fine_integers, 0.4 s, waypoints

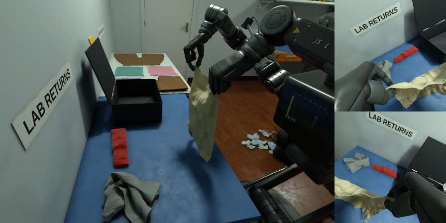R 497 -239 350, -9 28 -96, 100 0 -10, 0, tips 15 41 123, 16 55 124, 6 45 63, -10 43 56, -22 42 51. L 498 -17 348, -8 -24 -97, -100 0 9, 0, tips 16 -40 124, 17 -53 125, 7 -45 63, -10 -43 56, -22 -42 51. Base. Camera 758 438 577, -19 -82 -53, -98 19 5
49684,-23899,34995,-20431,-20145,-1863,0,1545,4057,12320,1636,5481,12417,639,4506,6269,-1045,4268,5559,-2207,4172,5087,49756,-1682,34821,20645,-20404,1663,0,1552,-4030,12405,1653,-5287,12516,651,-4473,6305,-1001,-4316,5588,-2184,-4168,5113,0,0,0

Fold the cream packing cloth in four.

48054,-23469,35739,-20519,-20265,-2069,0,1634,5274,11830,1823,4281,11921,631,4447,6340,-1066,4290,5527,-2165,4170,5086,48087,-1279,35508,20671,-20476,1853,0,1730,-5547,11823,1922,-3683,11827,646,-4390,6356,-1013,-4343,5566,-2146,-4166,5115,-6824,7,-3
